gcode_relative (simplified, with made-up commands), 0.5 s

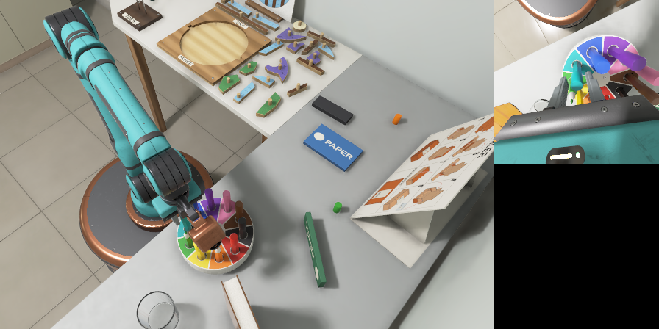R 377 -195 127, 0 0 -100, 50 87 0, 34. Base. Camera 704 -513 1027, -22 50 -84, 92 39 -1

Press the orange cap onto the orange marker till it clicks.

G91 G1 X1.0 Y1.5 Z25.4
